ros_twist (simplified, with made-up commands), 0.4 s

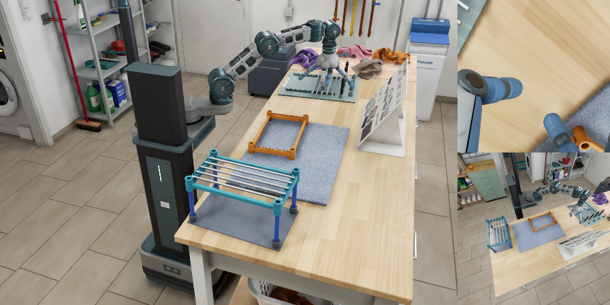R 395 -571 1024, 0 0 -100, -100 8 0, 40, tips 0 -30 157, 124 0 138, 0 30 158, -124 0 138. Base. Camera -1395 -876 1812, 76 35 -55, 39 -92 -4

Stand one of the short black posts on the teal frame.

twist: {linear: {x: 0.000, y: 0.000, z: 0.000}, angular: {x: 0.00, y: 0.00, z: 0.00}}
gripper: {position: 0.041}
thumb: {thumb_x: 0.000, thumb_y: 0.000, thumb_z: 0.000}
index: {index_x: 0.000, index_y: 0.000, index_z: 0.000}
middle: {middle_x: 0.000, middle_y: 0.000, middle_z: 0.000}
ring: {ring_x: 0.000, ring_y: 0.000, ring_z: 0.000}
cmd_vel: {linear: {x: 0.039, y: 0.000}, angular: {z: -0.016}}
